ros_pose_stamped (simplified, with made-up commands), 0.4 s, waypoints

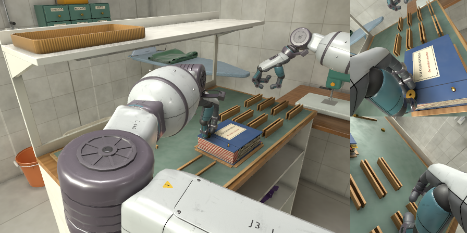R 928 -432 125, 0 0 -100, 75 66 0, 14, tips 24 34 133, 26 82 135, 9 54 93. L 827 8 90, 1 0 -100, -49 87 0, 18, tips 21 -37 153, 34 -77 154, 9 -74 154. Base. Camera 236 527 519, 76 -49 -43, -55 -83 -2
right_pose: {position: {x: 0.9280, y: -0.4319, z: 0.1251}, orientation: {x: 0.410, y: 0.912, z: 0.001, w: 0.002}}
right_gripper: {position: 0.0135}
right_thumb: {thumb_x: 0.0243, thumb_y: 0.0342, thumb_z: 0.1330}
right_index: {index_x: 0.0257, index_y: 0.0820, index_z: 0.1353}
right_middle: {middle_x: 0.0085, middle_y: 0.0543, middle_z: 0.0928}
left_pose: {position: {x: 0.8266, y: 0.0083, z: 0.0896}, orientation: {x: -0.253, y: 0.967, z: 0.000, w: 0.004}}
left_gripper: {position: 0.0182}
left_thumb: {thumb_x: 0.0208, thumb_y: -0.0369, thumb_z: 0.1532}
left_index: {index_x: 0.0341, index_y: -0.0766, index_z: 0.1544}
left_middle: {middle_x: 0.0087, middle_y: -0.0744, middle_z: 0.1537}
base: {forward: 0.0000, left: 0.0000, turn_left: 0.000}

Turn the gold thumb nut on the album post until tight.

right_pose: {position: {x: 0.9282, y: -0.4320, z: 0.1254}, orientation: {x: 0.410, y: 0.912, z: 0.001, w: 0.002}}
right_gripper: {position: 0.0137}
right_thumb: {thumb_x: 0.0246, thumb_y: 0.0344, thumb_z: 0.1333}
right_index: {index_x: 0.0256, index_y: 0.0819, index_z: 0.1353}
right_middle: {middle_x: 0.0085, middle_y: 0.0543, middle_z: 0.0929}
left_pose: {position: {x: 0.8246, y: 0.0077, z: 0.0903}, orientation: {x: -0.520, y: 0.854, z: -0.001, w: 0.002}}
left_gripper: {position: 0.0291}
left_thumb: {thumb_x: 0.0218, thumb_y: -0.0324, thumb_z: 0.1532}
left_index: {index_x: 0.0341, index_y: -0.0817, index_z: 0.1544}
left_middle: {middle_x: 0.0087, middle_y: -0.0818, middle_z: 0.1546}
